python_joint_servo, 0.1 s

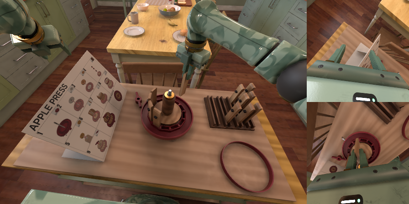R joints 93 12 -75 64 121 -123 134, 593 -80 248, -1 0 -100, -66 -75 1, 11. L joints 95 70 -74 109 93 -103 94, 557 424 334, 52 24 -82, 43 -90 1, 72. Torso joints 289. Base. Head 7 52. Camera 161 9 598, 62 7 -79, 12 -99 0
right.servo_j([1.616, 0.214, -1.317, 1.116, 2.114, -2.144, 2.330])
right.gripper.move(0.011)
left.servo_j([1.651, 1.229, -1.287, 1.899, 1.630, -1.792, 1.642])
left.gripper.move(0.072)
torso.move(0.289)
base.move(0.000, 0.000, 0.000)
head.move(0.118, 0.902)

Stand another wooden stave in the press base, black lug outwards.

right.servo_j([1.623, 0.076, -1.353, 0.987, 2.071, -2.072, 2.469])
right.gripper.move(0.000)
left.servo_j([1.651, 1.229, -1.287, 1.899, 1.630, -1.790, 1.640])
